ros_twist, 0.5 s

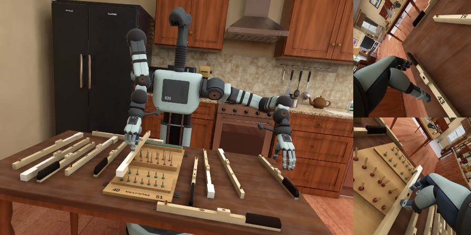R 514 -89 92, -5 2 -100, 100 1 -5, 20, tips 13 16 104, 13 59 105, 5 37 58, -8 30 54. L 405 505 70, 0 0 -100, -99 -12 0, 81, tips 13 10 103, 18 -89 104, 3 -89 105, -11 -90 102. Base. Camera 1284 152 410, -97 -11 -23, -13 99 10

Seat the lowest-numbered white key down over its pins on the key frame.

right_twist: {linear: {x: -0.002, y: 0.000, z: -0.035}, angular: {x: -0.01, y: -0.06, z: 0.00}}
right_gripper: {position: 0.005}
right_thumb: {thumb_x: 0.000, thumb_y: 0.000, thumb_z: 0.000}
right_index: {index_x: 0.000, index_y: 0.000, index_z: 0.000}
right_middle: {middle_x: 0.000, middle_y: 0.000, middle_z: 0.000}
right_ring: {ring_x: 0.000, ring_y: 0.000, ring_z: 0.000}
left_twist: {linear: {x: 0.000, y: 0.000, z: 0.000}, angular: {x: 0.00, y: 0.00, z: 0.00}}
left_gripper: {position: 0.081}
left_thumb: {thumb_x: 0.000, thumb_y: 0.000, thumb_z: 0.000}
left_index: {index_x: 0.000, index_y: 0.000, index_z: 0.000}
left_middle: {middle_x: 0.000, middle_y: 0.000, middle_z: 0.000}
left_ring: {ring_x: 0.000, ring_y: 0.000, ring_z: 0.000}
cmd_vel: {linear: {x: 0.000, y: 0.000}, angular: {z: 0.000}}
